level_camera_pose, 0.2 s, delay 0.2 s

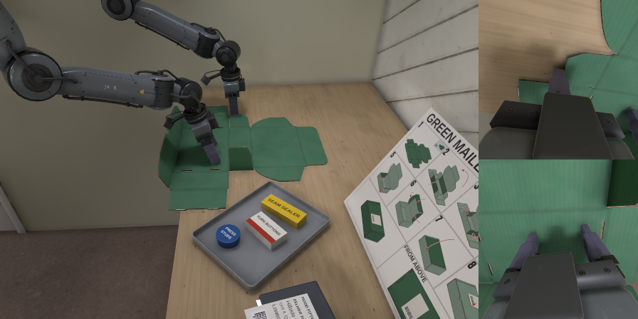R -95 617 887, 28 96 5, 16 0 -99, 80. L -35 615 1130, 6 100 -2, 3 -2 -100, 0. Base. Camera 1455, -2 59 80, 100 3 0
R476654472528596505516500401080 L491654533506600498503498400000 B500500500

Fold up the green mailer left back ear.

R475657472528596506518501402080 L491649531507592461502461408000
